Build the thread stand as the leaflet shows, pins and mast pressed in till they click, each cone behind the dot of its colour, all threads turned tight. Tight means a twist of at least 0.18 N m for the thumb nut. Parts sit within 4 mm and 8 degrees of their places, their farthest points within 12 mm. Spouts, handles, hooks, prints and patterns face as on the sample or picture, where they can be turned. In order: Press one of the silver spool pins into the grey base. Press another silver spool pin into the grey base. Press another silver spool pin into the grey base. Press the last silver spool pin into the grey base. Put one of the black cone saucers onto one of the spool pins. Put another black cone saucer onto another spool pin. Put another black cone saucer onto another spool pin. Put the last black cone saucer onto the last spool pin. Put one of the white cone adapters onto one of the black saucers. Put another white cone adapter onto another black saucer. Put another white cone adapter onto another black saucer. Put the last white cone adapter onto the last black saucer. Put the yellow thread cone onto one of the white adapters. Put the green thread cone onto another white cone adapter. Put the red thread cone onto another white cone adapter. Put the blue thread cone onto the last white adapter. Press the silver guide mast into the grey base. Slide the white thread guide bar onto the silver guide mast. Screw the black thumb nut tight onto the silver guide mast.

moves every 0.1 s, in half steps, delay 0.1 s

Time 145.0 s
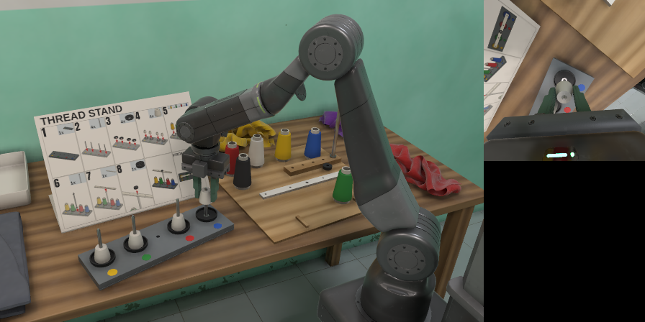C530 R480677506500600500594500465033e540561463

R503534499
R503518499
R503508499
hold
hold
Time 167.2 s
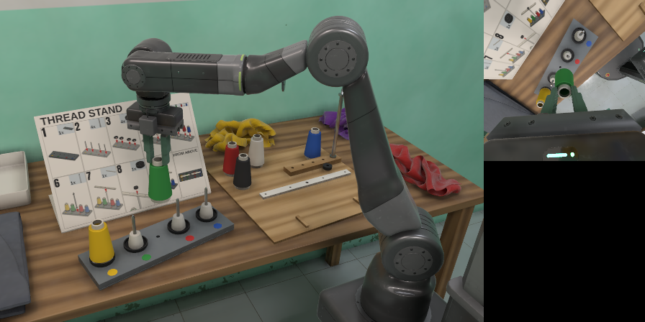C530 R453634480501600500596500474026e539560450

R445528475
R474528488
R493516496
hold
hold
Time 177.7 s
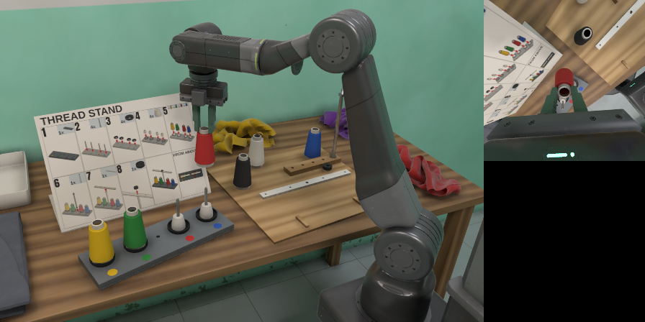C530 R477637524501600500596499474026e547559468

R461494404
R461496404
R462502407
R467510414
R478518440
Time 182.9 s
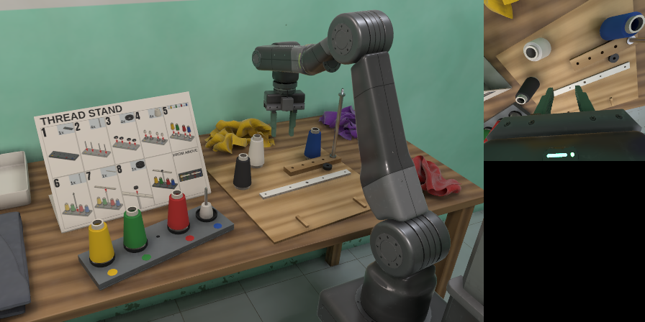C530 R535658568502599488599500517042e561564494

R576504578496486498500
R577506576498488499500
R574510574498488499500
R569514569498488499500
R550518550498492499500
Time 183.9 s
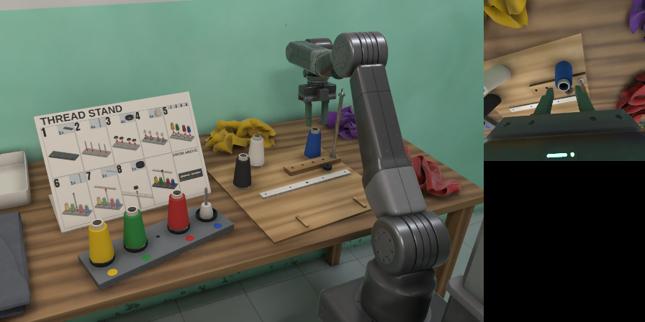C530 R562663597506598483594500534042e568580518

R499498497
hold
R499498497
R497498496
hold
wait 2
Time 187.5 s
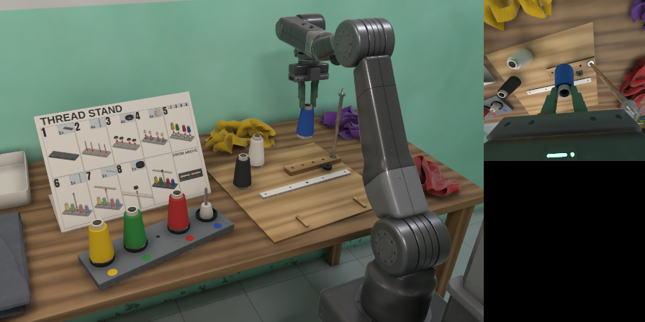C530 R550642583505599484594500534026e566570505

R427476417
R426484414
R425490416
R425494416
R425496416
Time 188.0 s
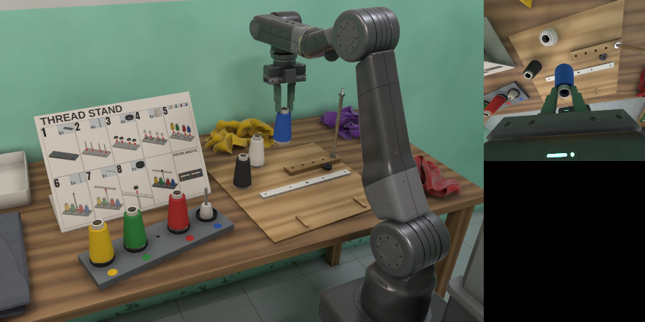C530 R530637561506599484594500534026e562561488

R426494414
R426494414
R426496414
R425496416
R426496414
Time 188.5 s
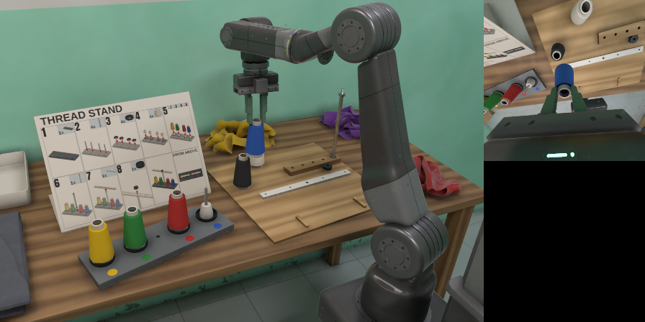C530 R510636539506599484594500534026e558557475

R426496414
R428498415
R427500417
R428506418
R435510424
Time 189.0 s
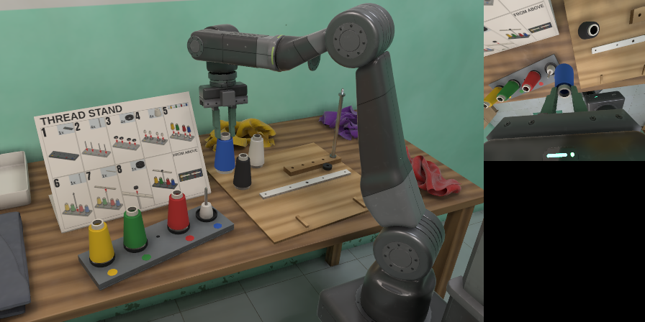C530 R489636516506599484594500534026e554556466

R453514445
R472516467
R490510485
R498502495
R503498499
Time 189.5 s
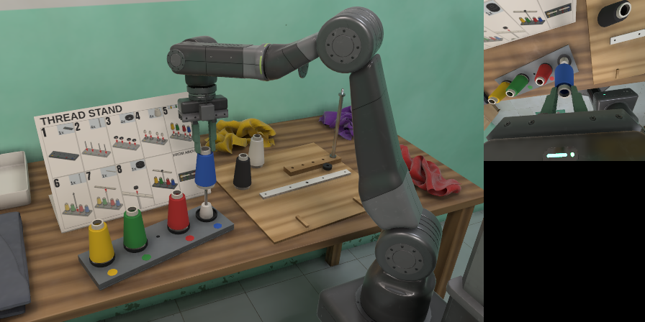C530 R480640506506599484594500534026e549557462

hold
hold
hold
R504498500
R506498501
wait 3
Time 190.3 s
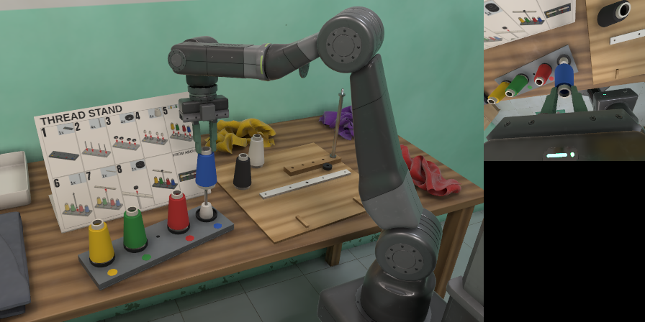C530 R480640506505599484594500534026e549557462

R502508501
R502518501
R503530499
R503540499
R503560499
R503572499
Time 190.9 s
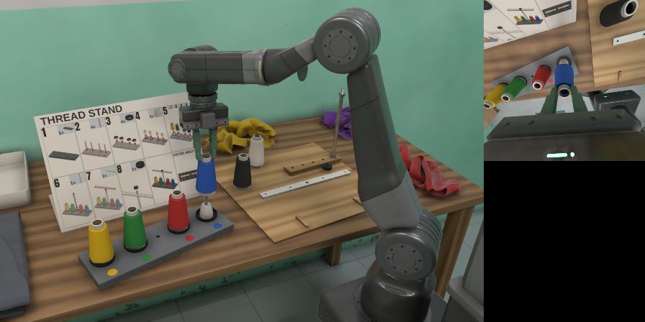C530 R480647506506599484594500534026e548558463

R503568499
R503552499
R503534499
R503520499
R503508499
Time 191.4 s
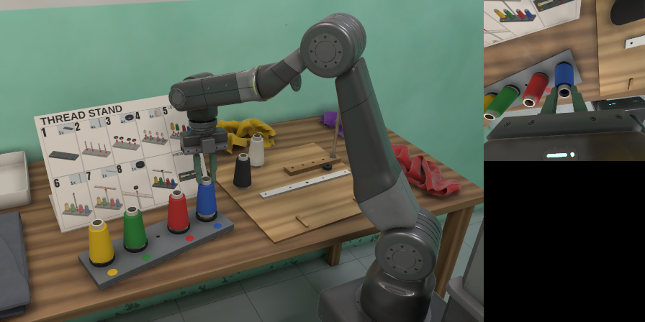C530 R480663506506599484594500534026e542561466

hold
hold
R503498499500500500512
hold
hold
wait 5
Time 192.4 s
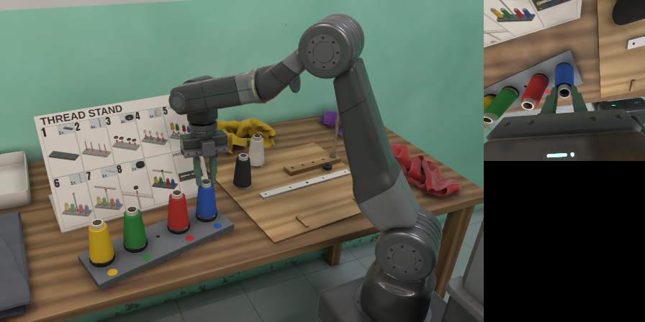C530 R480664506505599484594500534036e542561466

hold
hold
R504490500
R507476504
R524462518500500500490
R549454540502500501500
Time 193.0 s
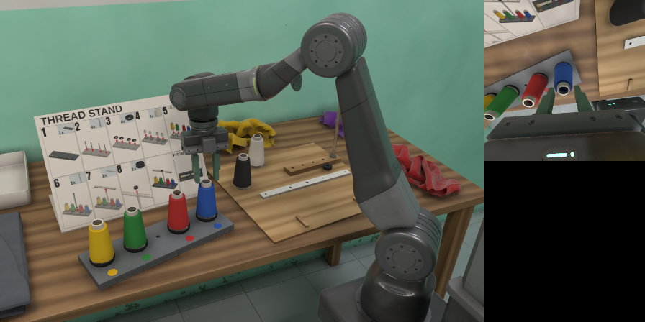C530 R481662506506599484594500534038e543561466

R571454559504498502500
R578458565504498500500
R582462567504498500500
R584466568504498500500
R583466570504498500500
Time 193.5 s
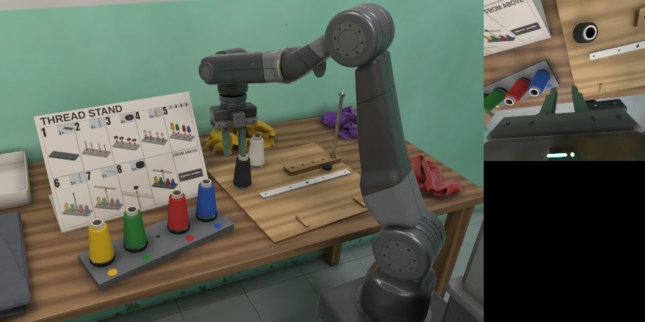C530 R500650523504599487594501535028e554556468

R583468570504498500500
R583468570504498500500
R584468568504498500500
R584470568504498500500
R583470570505498503500
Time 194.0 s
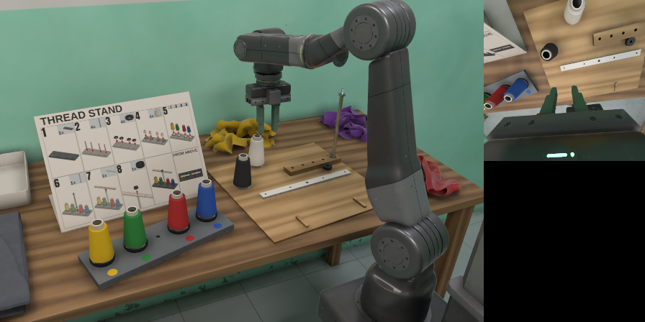C530 R522642542504599490593500537028e564554471

R581470569505498503500
R582468567504498500500
R582470567504498500500
R583470570504498500500
R583470570504498500500
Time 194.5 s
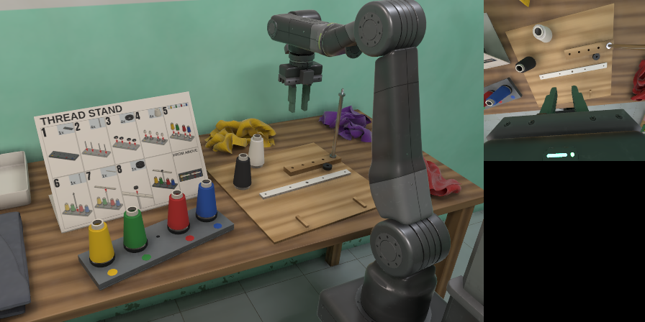C530 R544634561502600494592501539028e570555478

R581470569504498500500
R582472567504498500500
R582472567506498501500
R582476567505498503500
R580480566504498502500
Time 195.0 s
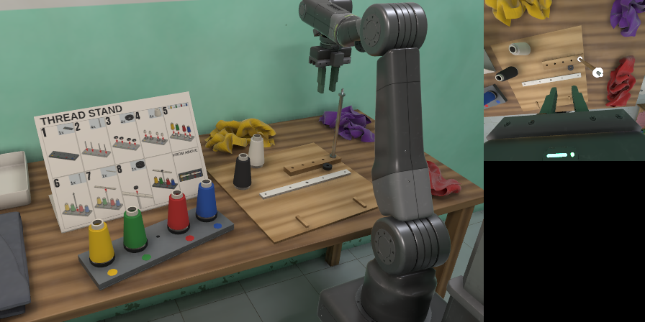C530 R565626580501600498591500541028e575558488

R567492557504498500500
R545504538
R524506518
R509504505
hold
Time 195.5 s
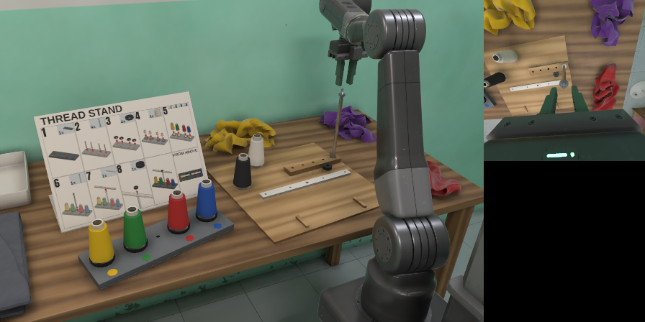C530 R579626591500600500591500542028e579563499

hold
hold
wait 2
R496498495
hold
hold
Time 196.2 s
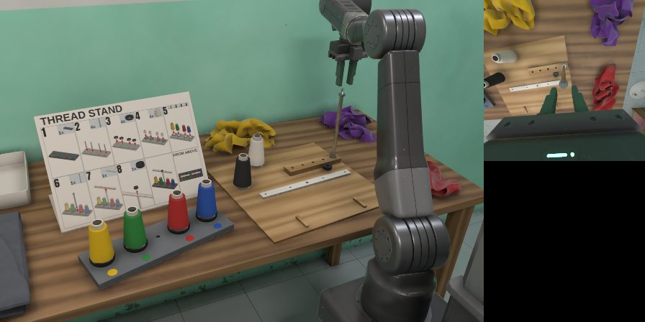C530 R578626591500600500591500542028e579563499

hold
R501514498
R499530497
R499534497
R499526497
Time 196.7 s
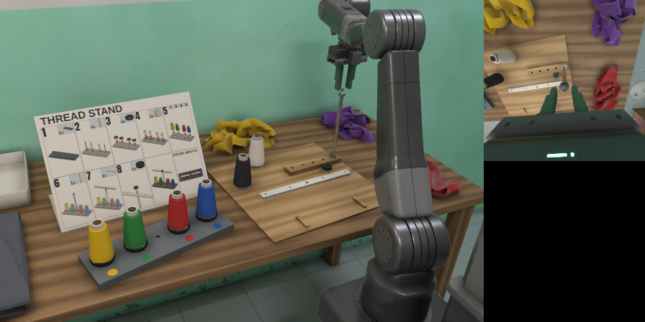C530 R578630591500600500591500542028e579563499

R501514498
R501504498
hold
R499498497500500500472
hold
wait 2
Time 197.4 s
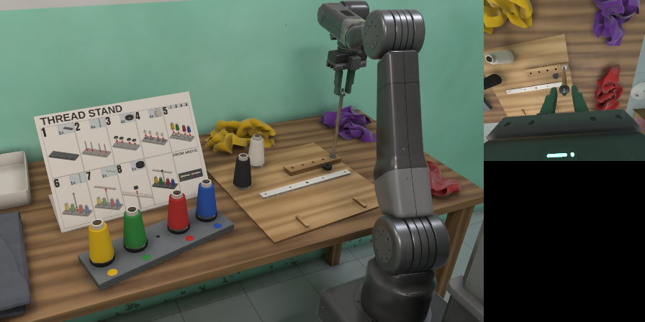C530 R578633591500600500591500542028e579564499

hold
hold
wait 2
R499484497
R499468497
R499452497
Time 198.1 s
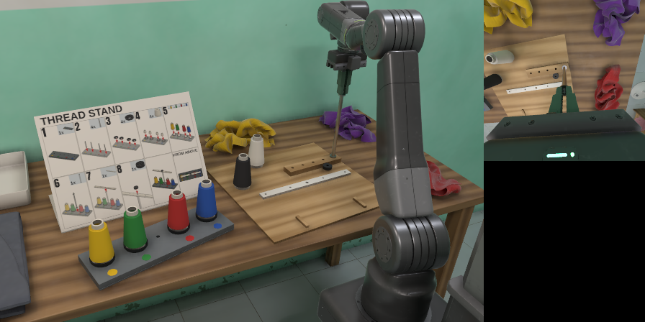C530 R578632591500600500591500542007e579564499

R498438495
R490418485
R479406475
R465408456
R452420442
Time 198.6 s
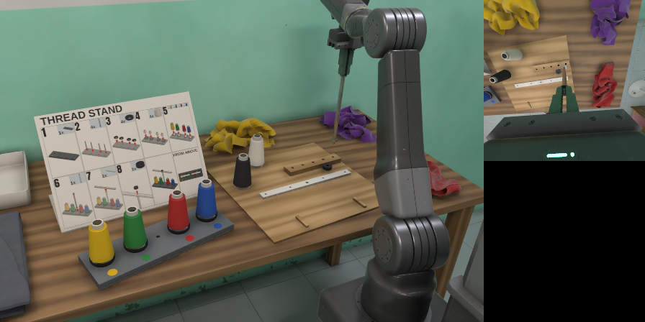C530 R576614589500600500591500542007e578562496

R442436427
R436452420
R432464415
R430474414
R429484413
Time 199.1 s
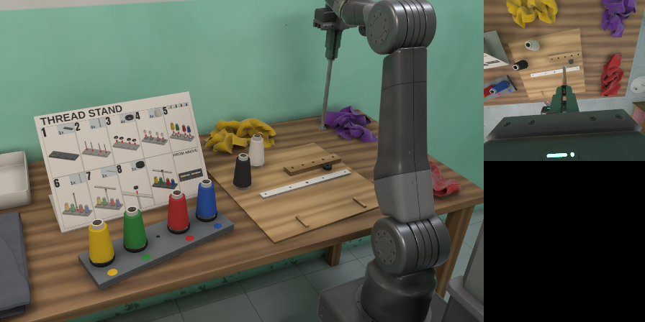C530 R562600572500600500591500542007e576555480

R429490413
R429492413
R430492412
R430492412
R431492413
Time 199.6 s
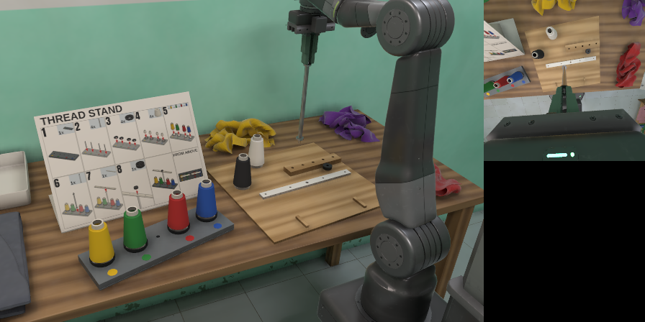C530 R541597547501600500591499542007e577550462

R430492414
R428492415
R424492418
R423494420
R422492421
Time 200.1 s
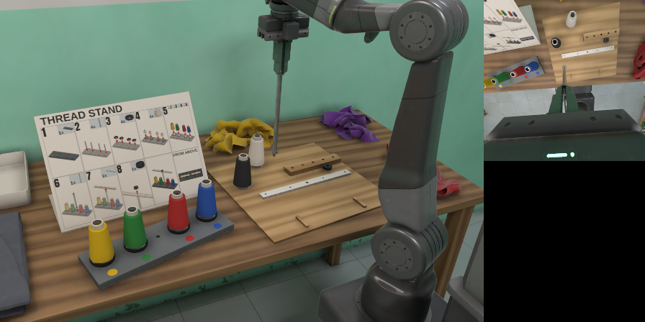C530 R522595524501600500591499541007e579548452

R418492424
R417492427
R413494430
R410494435
R407494441
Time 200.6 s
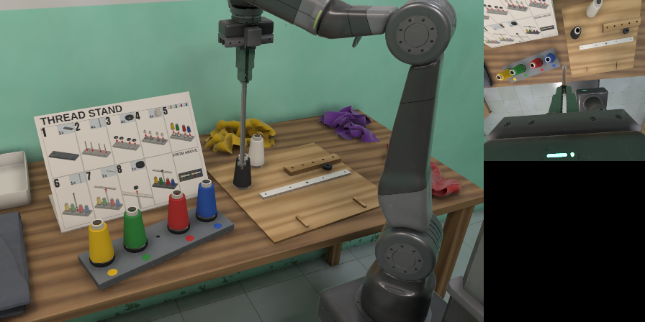C530 R500593504501600500591499542007e574549450

R403494448
R400496453
R397504460
R399516464
R410538469
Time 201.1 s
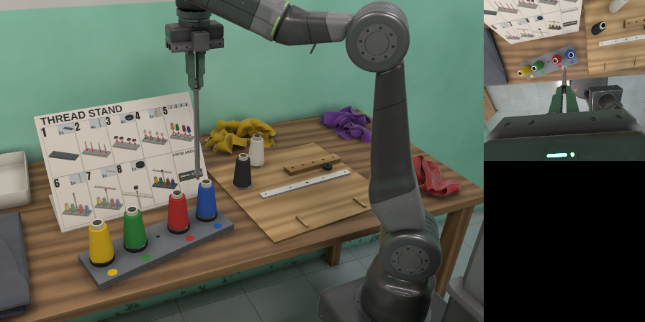C530 R476593491501600500591499542007e555553452

R423560474
R442582480
R458596484
R475600491
R487596495
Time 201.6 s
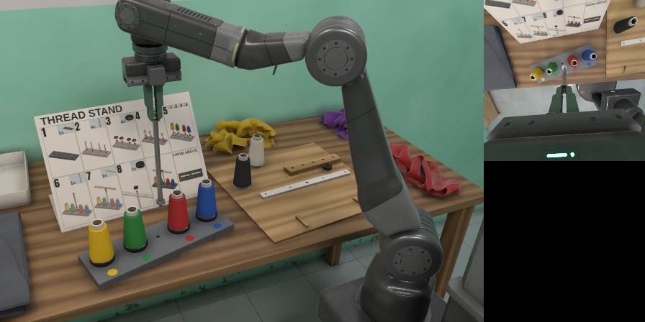C530 R455608484500600500591500542007e541559452

R496574498
R501548498
R503522499
hold
hold
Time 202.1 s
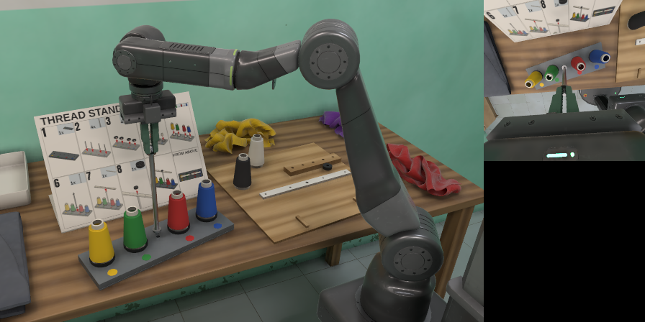C530 R452629483500600500591500542007e538560452

hold
hold
R504496500
R506496501
hold
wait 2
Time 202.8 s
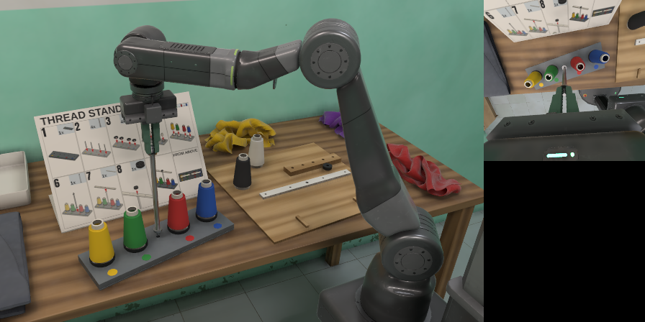C530 R452629483500600500591500542007e539560452

R502504501
R502512501
R502516501
R503516499
R503518499
R503520499
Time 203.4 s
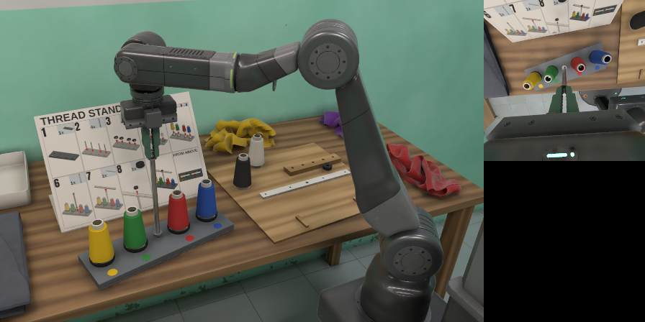C530 R452632483500600500591500542007e538561452

R503520499
R501528498
R501530498
hold
hold
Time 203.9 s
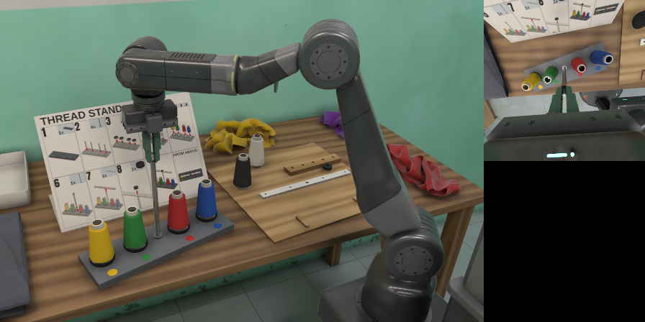C530 R452634483500600500591500541007e538561452

R500518500
R500510500
R501502498
R503494499
R503492499
hold
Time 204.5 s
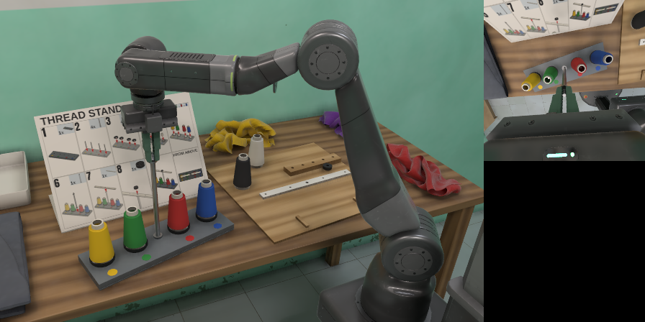C530 R452634483500600500591500541007e538561452

hold
R503496499500500500500
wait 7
R503498499500500500519
hold
hold
hold
hold
hold
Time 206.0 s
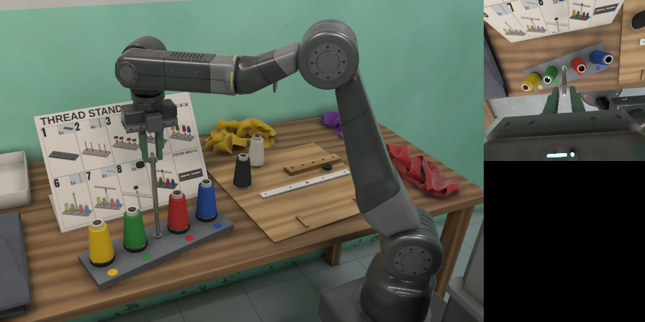C530 R452634483500600500591500541026e538561452

hold
hold
R503480499500500500514
R506458501
R521436511500508500500
R540434526500516500500
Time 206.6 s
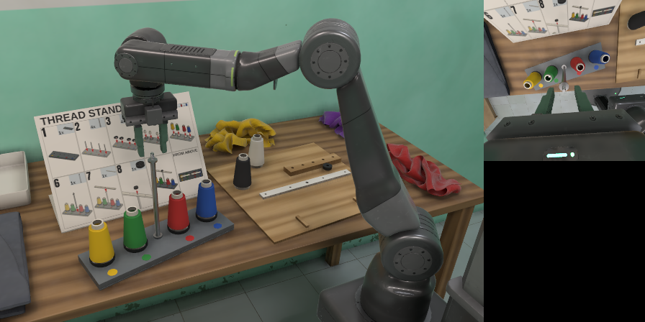C530 R453629484500600500591500541040e539560452

R565466544499526502500
R581510556500534500500
R585538557500536500500
R583550556500534500500
R584552555500534500500
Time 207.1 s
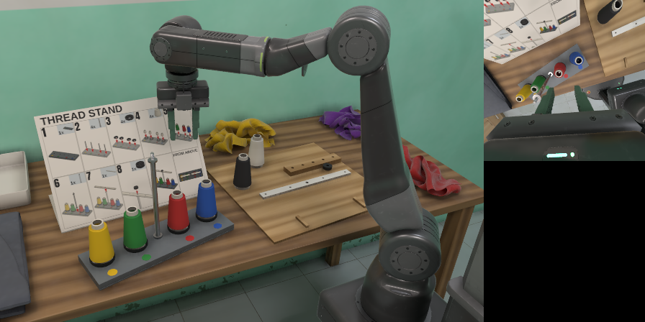C530 R471628496500600500599500515040e551555454

R584552555500534500500
R583552556501534498500
R583552556501536498500
R581552556502536501500
R582552554502534501500
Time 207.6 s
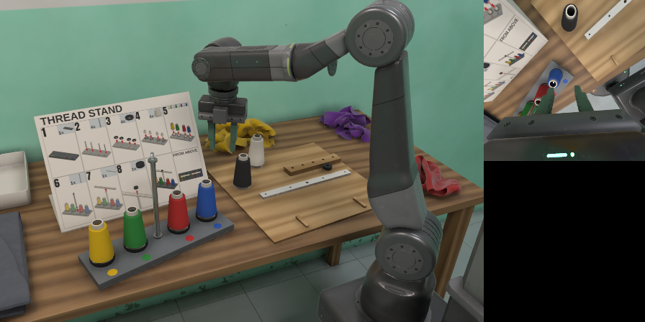C530 R493642512500600500598500482040e560552457

R584552555500534500500
R583552556501534498500
R581552556501534498500
R581552556500534500500
R581554556500534500500
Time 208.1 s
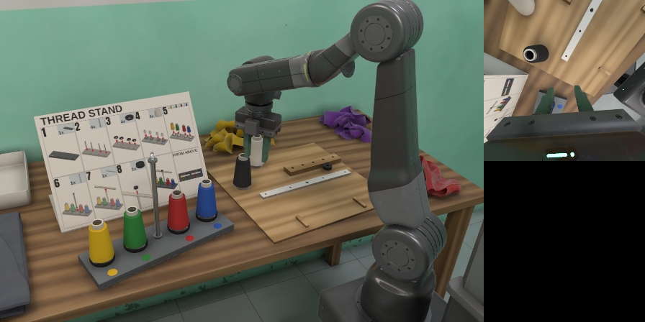C530 R514656527500600500588500452040e564552463

R581554556501534498500
R581552556503534499500
R582552554503534499500
R582552554500534500500
R581554553500534500500
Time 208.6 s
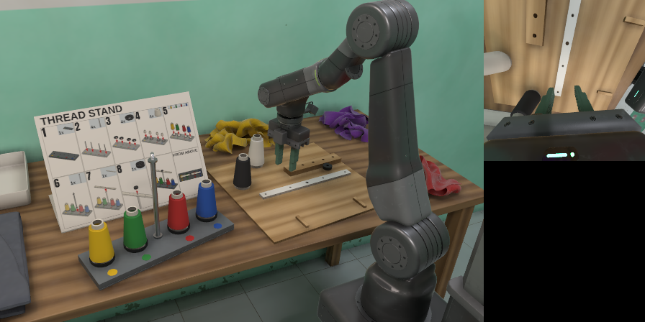C530 R536671542500600500568500427040e565555474

R576558553501532498500
R568558546501528498500
R547550530500520500500
R526538514502510501500
R509520505503504499500
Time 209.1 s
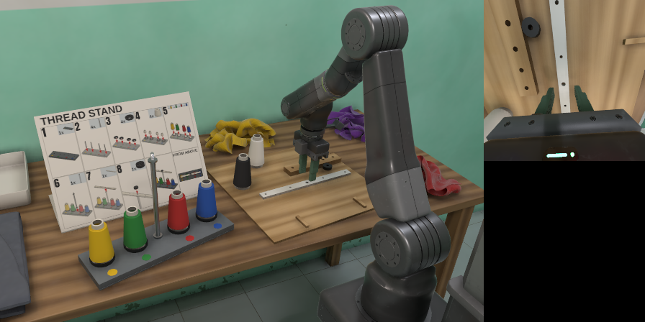C530 R553686553499600499549500413040e566561489

hold
hold
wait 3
R499500497
hold
hold
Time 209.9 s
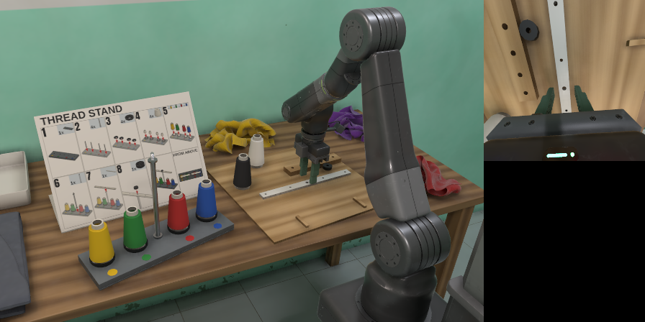C530 R553687554500600500548500412040e566562491

R499498497
hold
hold
R501508498
R501518498
R500520500
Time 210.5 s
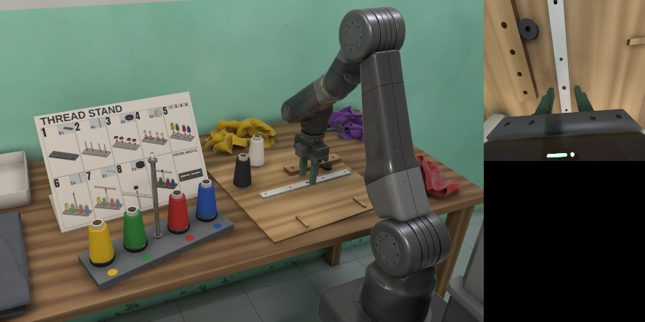C530 R553688554500600500548500412040e565562491

R500516500
R501508498
hold
hold
R501498498500500500477
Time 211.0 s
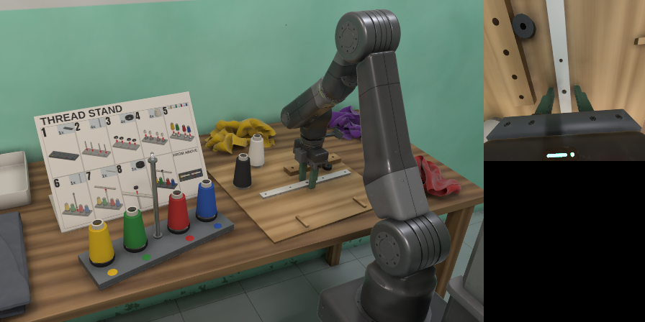C530 R553692554500600500548500412040e564563494

hold
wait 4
R501500498500500500493
hold
hold
R501482498
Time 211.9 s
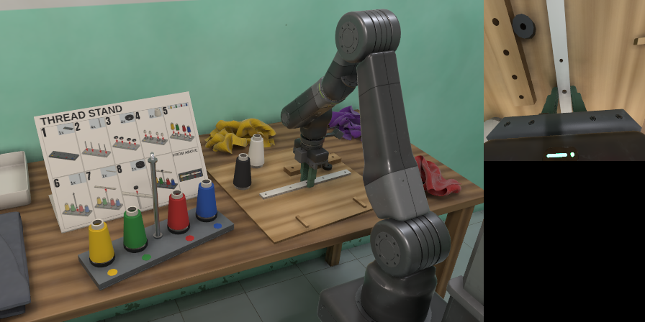C530 R553692554500600500548500412024e564563494

R499460497
R496428495
R490406493
R481394485500498500500
R471394478
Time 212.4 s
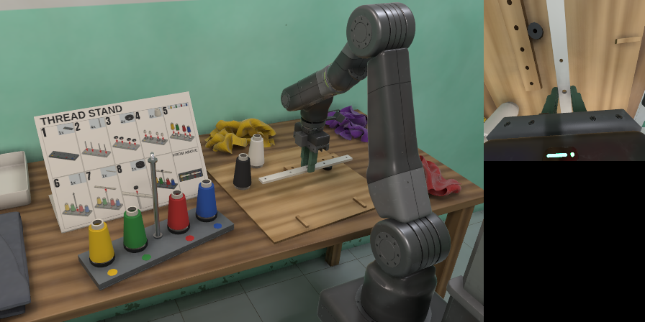C530 R551676553500600500548500412024e568558485

R459398471500498500500
R451406464500498500500
R441414457500496500500
R433424452499496502500
R426434448499494502500
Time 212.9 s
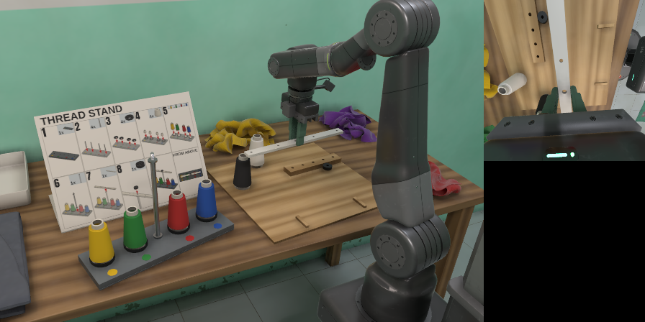C530 R538650543500600501550500414024e572552468

R420442445
R418450442500496500500
R417458439498494499500
R414460440499494502500
R413462439499494502500
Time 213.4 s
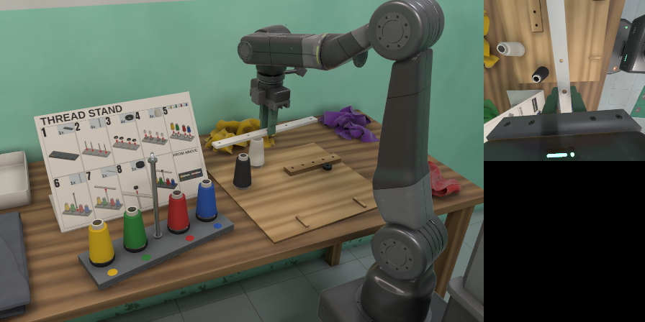C530 R517636528501600500554500416024e571550459

R414462437
R413464439500496500500
R414462440499494502500
R414462440499494502500
R414464440499494502500
